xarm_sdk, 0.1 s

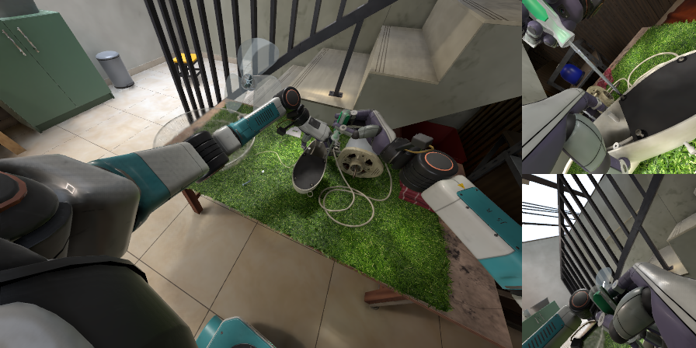R 629 89 272, -19 97 -15, 93 22 28, 9, tips 16 33 121, 22 60 122, 5 55 120, -12 56 119, -27 56 107. L 697 130 94, 20 -15 -97, -13 97 -18, 70, tips 15 -7 122, 21 -96 121, 4 -89 123, -13 -87 119, -28 -88 105. Camera 175 42 543, 53 35 -77, 55 -84 0
right.set_servo_cartesian([629.0, 88.9, 272.0, 119.1, -71.5, 163.1])
right.set_gripper_position(80)
right.move_thumb(16.2, 33.4, 120.9)
right.move_index(22.2, 59.7, 122.3)
right.move_middle(4.8, 54.6, 120.2)
right.move_ring(-12.1, 55.6, 118.6)
right.move_little(-27.5, 55.7, 107.3)
left.set_servo_cartesian([697.4, 130.3, 93.7, -169.4, 9.9, -170.3])
left.set_gripper_position(643)
left.move_thumb(15.3, -6.8, 122.1)
left.move_index(21.3, -95.8, 121.1)
left.move_middle(3.8, -88.8, 123.1)
left.move_ring(-12.8, -86.7, 119.3)
left.move_little(-27.6, -88.0, 104.6)

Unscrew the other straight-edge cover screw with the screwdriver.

right.set_servo_cartesian([629.4, 87.6, 271.8, 113.7, -72.1, 158.7])
right.set_gripper_position(1)
right.move_thumb(16.1, 62.4, 106.9)
right.move_index(20.9, 46.8, 118.2)
right.move_middle(4.9, 47.9, 116.8)
right.move_ring(-12.1, 52.5, 117.5)
right.move_little(-27.4, 55.6, 107.6)
left.set_servo_cartesian([697.3, 130.3, 92.9, -169.3, 10.0, -170.2])
left.set_gripper_position(508)
left.move_thumb(16.7, -20.9, 121.2)
left.move_index(21.4, -90.8, 122.1)
left.move_middle(3.8, -81.3, 122.9)
left.move_ring(-12.0, -85.6, 119.4)
left.move_little(-27.6, -88.1, 104.9)
